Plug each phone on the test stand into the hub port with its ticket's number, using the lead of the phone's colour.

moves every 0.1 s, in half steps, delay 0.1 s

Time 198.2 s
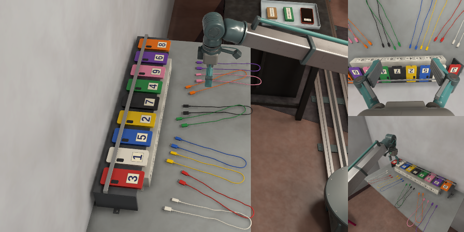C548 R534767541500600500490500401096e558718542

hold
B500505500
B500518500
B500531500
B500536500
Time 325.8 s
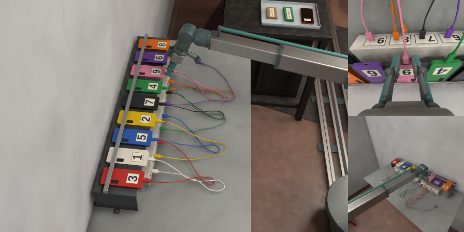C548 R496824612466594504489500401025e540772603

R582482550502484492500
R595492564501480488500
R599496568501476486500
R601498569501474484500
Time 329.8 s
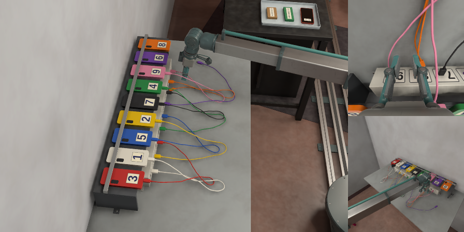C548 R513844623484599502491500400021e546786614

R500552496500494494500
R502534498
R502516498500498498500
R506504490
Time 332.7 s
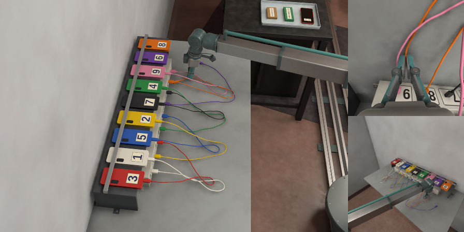C548 R520852634488599498512500401002e550794624

R510506544500488500512
R507506528
hold
R502502504
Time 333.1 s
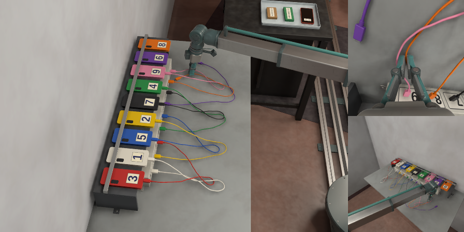C548 R522853641488599497519500402006e551795632

hold
hold
R500496500500498500500
R500476500500494502500
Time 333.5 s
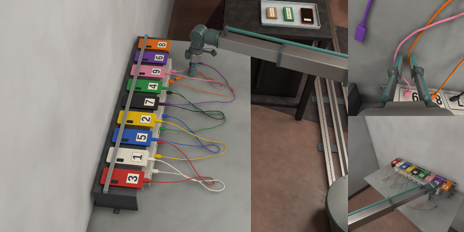C548 R522853641488599497519500402014e551795632

R498454498498486504511
R496442494496476508500
R491446488494466510500
R487460479493462512500
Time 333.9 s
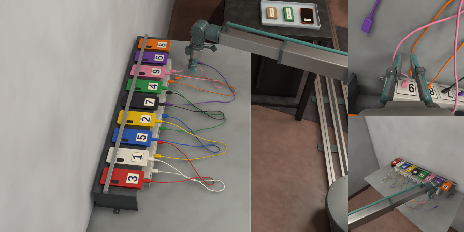C548 R522845641485599495528499404023e552789633

R483472473493460512500
R480482467493458512500
R478490465493458512500
R476496461493458512500
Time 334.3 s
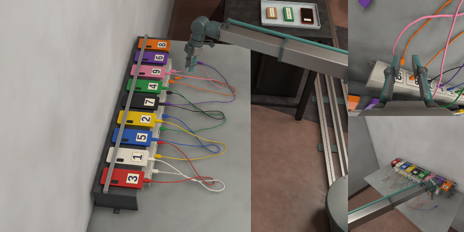C548 R519840636481597486551498414025e553785633

R476496459493458512500
R474496457493462512500
R476496459494468510500
R483498473496480508500
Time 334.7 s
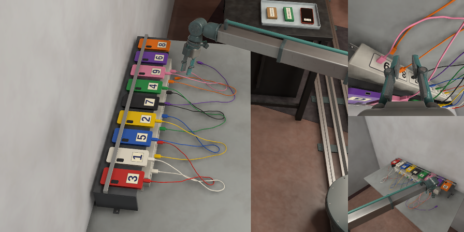C548 R515840629478595477571499429025e550785631

R491500486498490504500
hold
R500500500
hold
R502500502500502498487
R506504508502514496500
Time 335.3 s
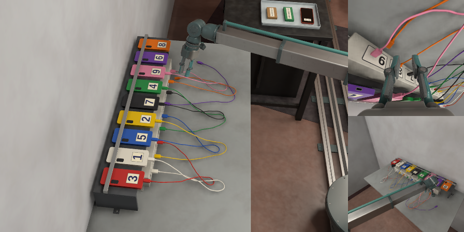C548 R513840626477594474575500434025e549786630

R511508516504528494500
R511512516506538492500
R511514514506542490500
R506518510506542490500
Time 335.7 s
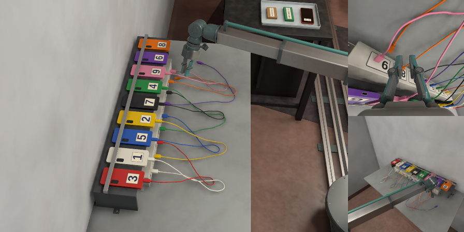C548 R514841628477595479566499425012e550786629

R506518508506542490500
R504518506506542490500
R504520504505542488500
R502522504507542488500
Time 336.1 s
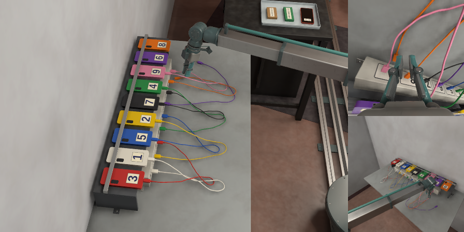C548 R516844630479597488544498410012e550788626

R502526504508540490500
R502532504506532492500
R502534504502520496500
R500526502502510498500
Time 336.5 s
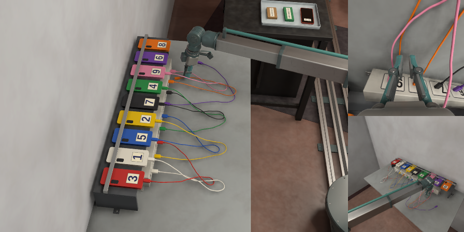C548 R516848630484599496522500402012e548791623

R500514502
R499504512
R497502524
R497504522
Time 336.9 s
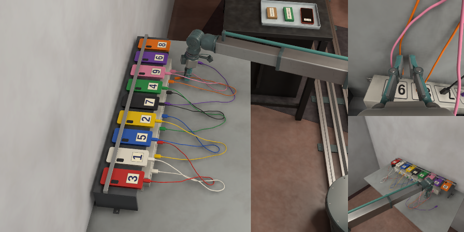C548 R516852631484599498517500401012e548794622

R499506512
R500506502
R500506500
hold
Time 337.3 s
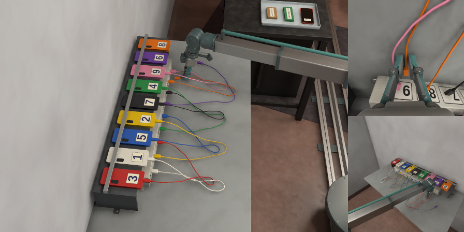C548 R516852634484599498517500402012e547795625

R500502500500500500488
hold
hold
hold
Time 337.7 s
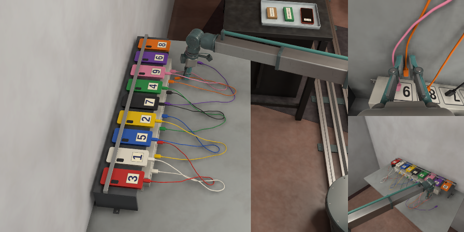C548 R516853634484599498517500402012e547795625

hold
hold
hold
hold
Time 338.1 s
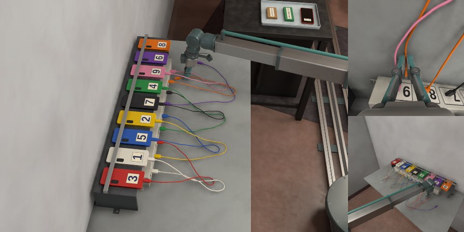C548 R516853634484599498517500402002e547795625

R503496486500508500500
R509494472500514500500
R510496461500518500500
R510502461500518500522
R507504474
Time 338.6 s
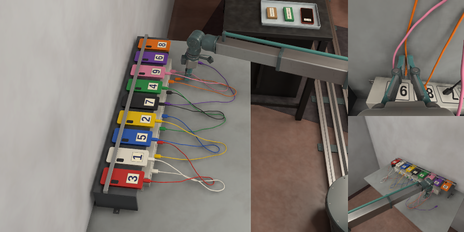C548 R517852630484599499511500401002e549794621

R503504486
R502502496500502500500
hold
R500500500
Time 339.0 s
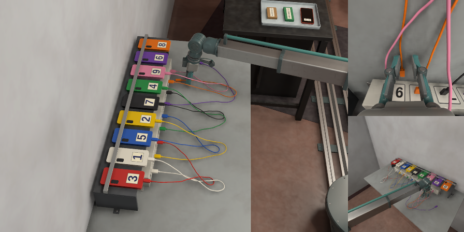C548 R518853627484599500506500400025e550795618

R498498500
R496484500498500504500
R492468500498502510500
R484462501499502518500
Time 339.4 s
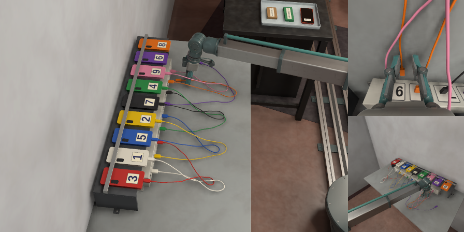C548 R517851627483599499505500400025e550794618

R472466501499502524500
R466476502499502524500
R466484502499502522500
R476490501
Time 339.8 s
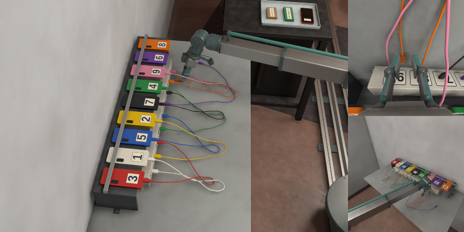C548 R513846627470595499504500400024e553791618

hold
hold
hold
hold
R492512504500502500495
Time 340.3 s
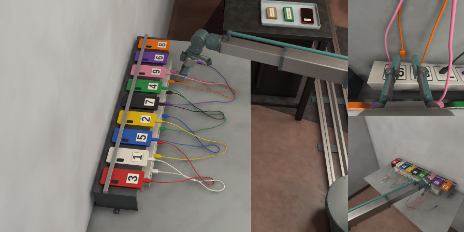C548 R510845627466594499503500400024e553790618

R484524511
R483530513
R486528511500502500500
R492524506
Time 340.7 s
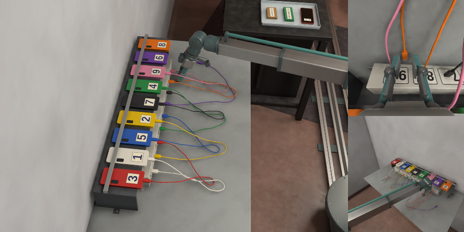C548 R508849628466594499502500400025e551793619

R494522502
hold
hold
hold
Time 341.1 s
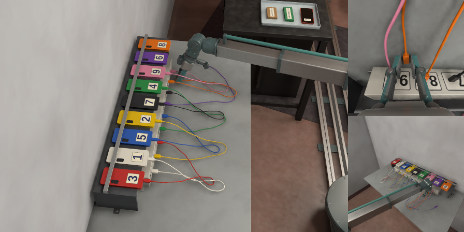C548 R507852629466594499502500400020e549797620

R500500500500500500480
hold
hold
hold
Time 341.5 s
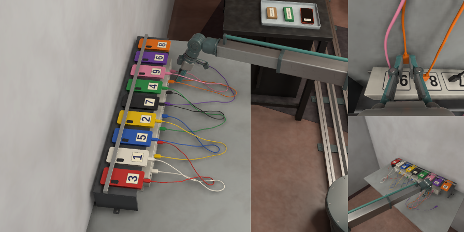C548 R507852629466594499502500400012e549797620

hold
hold
R500468500
R500436502500502500500
R500408508500504500500
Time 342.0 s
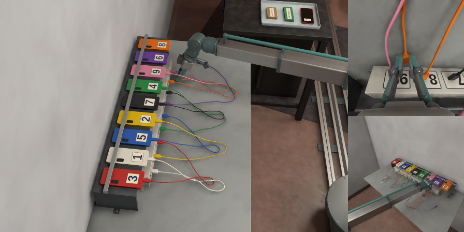C548 R507850629466594499502500400012e549796620

R499402518500506500500
R498410534500508500500
R494422548500510500500
R493440566500510500500
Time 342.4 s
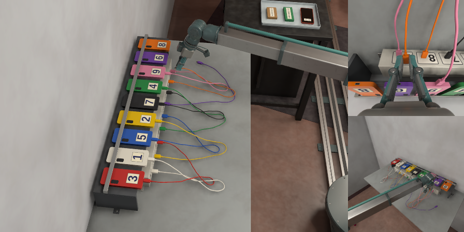C548 R507833633466594501498500400012e549781622

R492456582500510500500
R490474599500510500500
R489488609500508500500
R491496601500506500500
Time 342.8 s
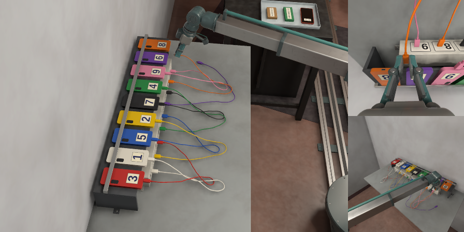C548 R505826648466594503492500400012e547773633

R492498578
R496500546
hold
hold
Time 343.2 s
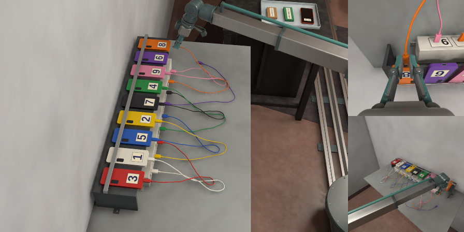C548 R504825660466594503490500401012e545773646

R500500502
hold
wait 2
R494500498
R488500499
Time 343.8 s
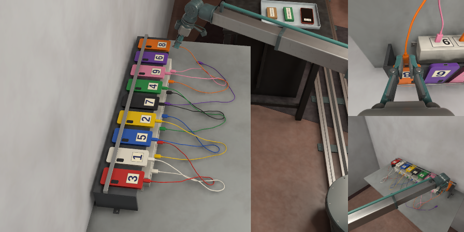C548 R504825661466594503490500401012e545773647

R484500501
R484500501
R482500501
R478500501
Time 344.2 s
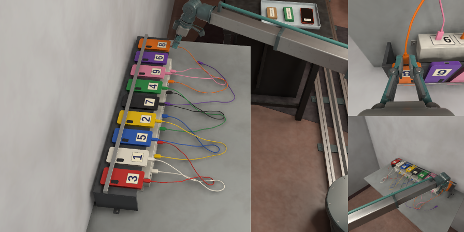C548 R502825661467594503490500401012e543773647

R474500501
R472500503
R472500503
R480500503
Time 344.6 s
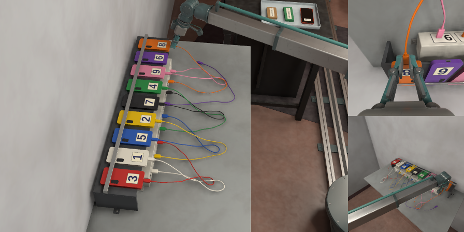C548 R500825661468595503490500401012e540773648

R490500500
R502500500
R504500500
hold
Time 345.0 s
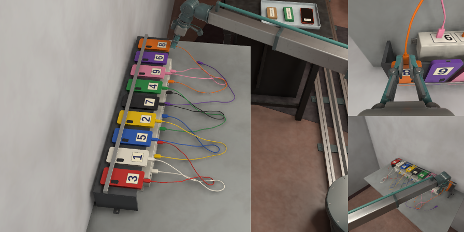C548 R500825661467594503490500401012e540773647

R502500498500500500500
hold
hold
R502500498500500500513
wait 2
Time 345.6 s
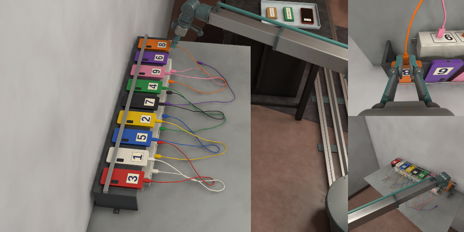C548 R500826661466594504490500401012e541773647

hold
hold
hold
R508492500
R520476499500502500500
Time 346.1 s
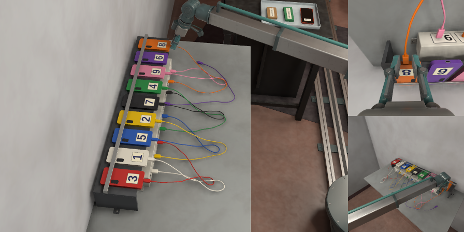C548 R500826661466594504490500401025e542773647

R544468498500506500500
R572470499500510500500
R594482500500516500500
R606492501500522500500
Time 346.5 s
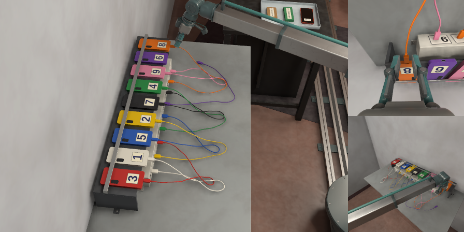C548 R507821660466594505487500401025e548769646

R602504501500524500500
R590516500500522500500
R574532501500520500500
R560548501500520500500
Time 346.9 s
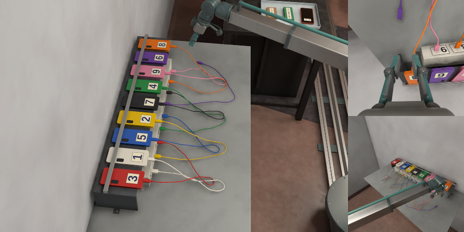C548 R525821661467594509474500404025e565769643

R548564502500518500500
R534578500500518500500
R522582501500514500500
R512572499500510500500
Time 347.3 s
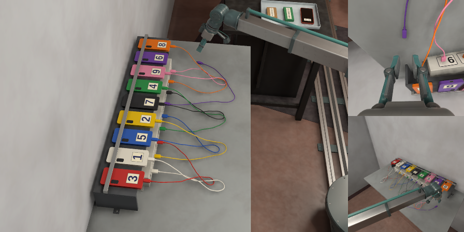C548 R534831661468594513463500407025e573778641

R504550500
R502526500
hold
hold
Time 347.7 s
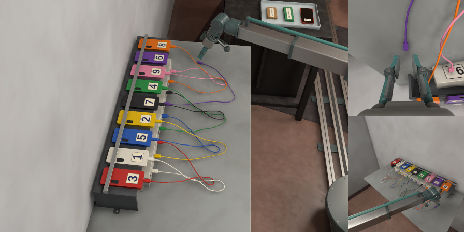C548 R535841661469594514459500409025e575787640

hold
R498522502500504500500
R494544502500508500500
R494556502500508500500
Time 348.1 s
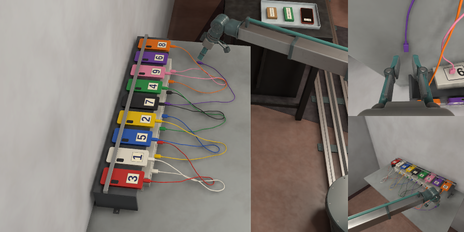C548 R535843661469594514458500409025e575788640

R496550500
R498532500500502500500
R500520500
hold
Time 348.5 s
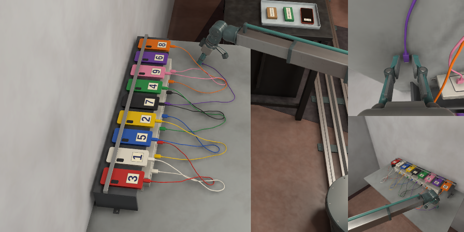C548 R534851661469594515455500411025e574796640

hold
R500500500500500500475
hold
R500500500
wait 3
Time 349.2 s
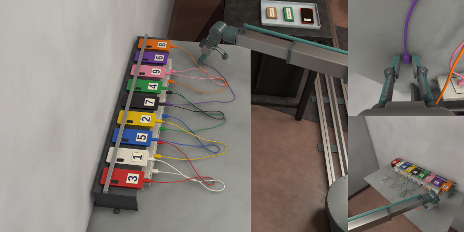C548 R534852661469594515455500411025e573797640

hold
hold
hold
hold
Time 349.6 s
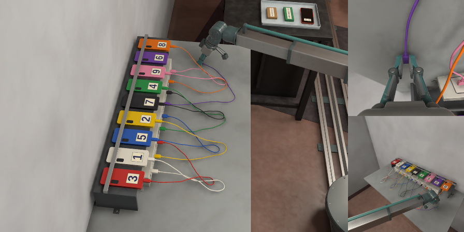C548 R534852661469594515455500411012e573797640

hold
hold
R500468500500498500500
R498438500500496500500
R496410496500492500500
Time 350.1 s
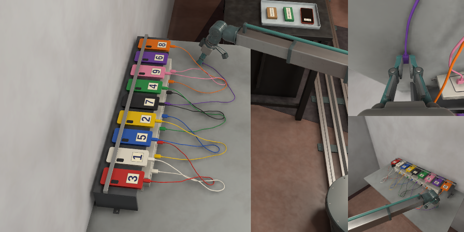C548 R534850661469594515456500410012e573796640

R490406490500486500500
R475412481500482500500
R463424472500480500500
R450440462500480500500
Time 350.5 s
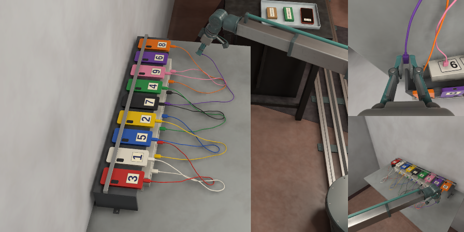C548 R532834659468594513463500407012e572782640

R438454453500478500500
R423470441500476500500
R411484434500474500500
R403494428500476500500
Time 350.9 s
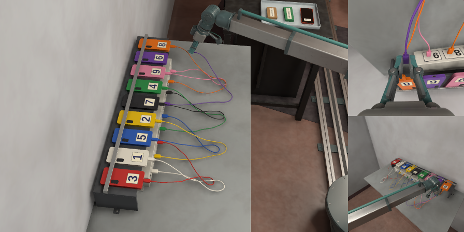C548 R520826650467594508476500403012e563774635

R403498428500478500500
R417500438500484500500
R438500453
R465500474
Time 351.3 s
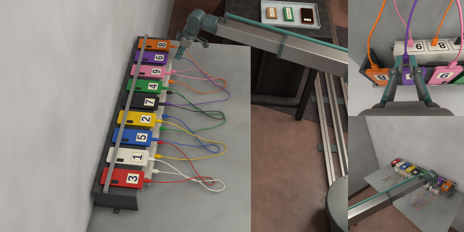C548 R504825639466594504488500401012e548773627

R485500489
hold
hold
R494502500
R488502501
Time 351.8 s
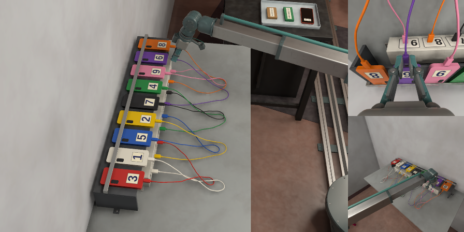C548 R501825636466594504489500401012e544773624

R484502501
R482500501500498500500
R482500501
R480500501
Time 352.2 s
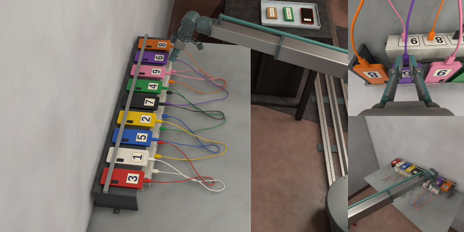C548 R499826636466594504489500401012e541773624

R476500503
R470500503
hold
hold
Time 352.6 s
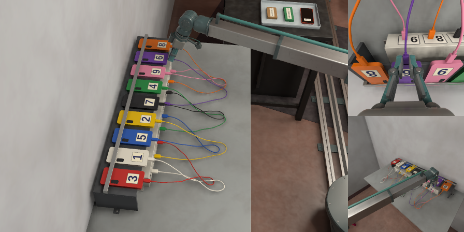C548 R497826637468595503490500401012e538773625

R492500500
R502500500
R504500500
hold
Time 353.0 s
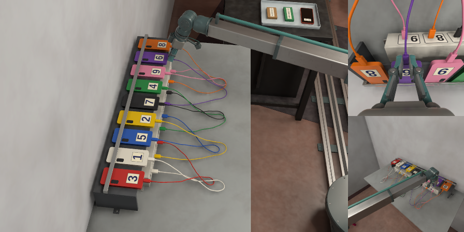C548 R497826637467594504490500401012e539773625

hold
R502500498500500500513
hold
hold
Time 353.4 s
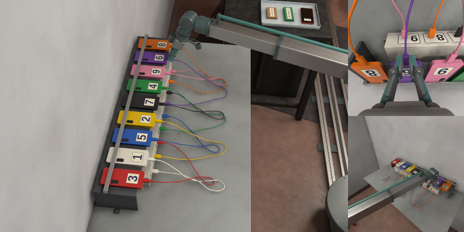C548 R497826637466594504490500401012e540773625

hold
hold
hold
R506486500
R514464499
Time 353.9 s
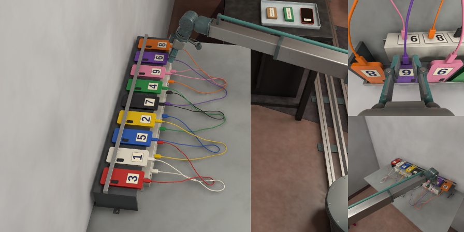C548 R497826636466594504490500401025e540773625

R524438499500500500535
R532422497
R542420496
R556430493
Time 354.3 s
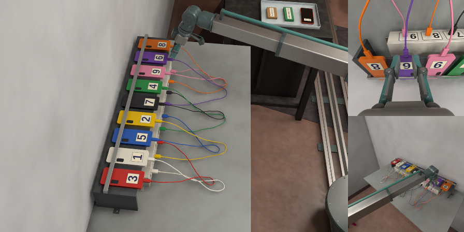C548 R501817636466594504490500401026e543765624

R572444493
R590460490
R602474489
R612488489
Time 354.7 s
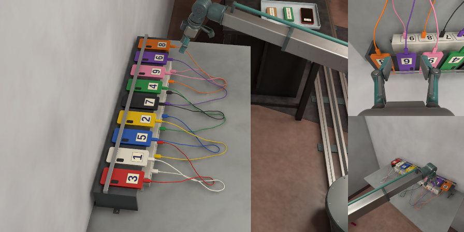C548 R513806635466594504490500401060e555756623

R606496489
R590500490
R560500493
R530500497
